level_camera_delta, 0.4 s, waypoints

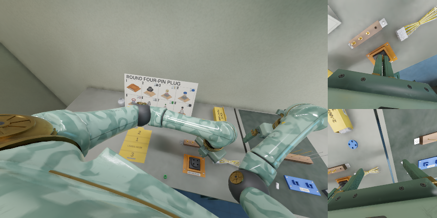R 439 485 199, -1 100 0, 97 1 -24, 110. L 183 529 164, 0 100 0, 55 0 -83, 5. Base. Head 28 50. Camera 621, 0 77 64, 100 0 0

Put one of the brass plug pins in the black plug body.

R500500500500500500500 L480510465499500501496 B500500500
